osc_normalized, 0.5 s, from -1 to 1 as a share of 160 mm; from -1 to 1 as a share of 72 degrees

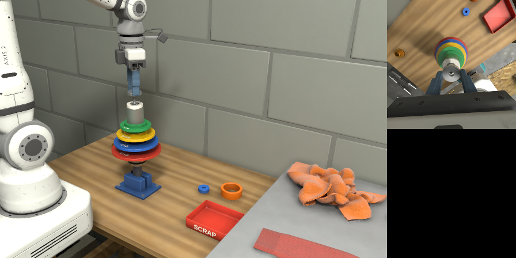R 384 -59 329, 0 0 -100, -56 -83 0, 38. Camera -396 -773 643, 77 50 -38, 55 -83 2

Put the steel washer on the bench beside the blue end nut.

[0.340, -0.338, -0.129, 0.002, 0.000, -0.137, 0.48]
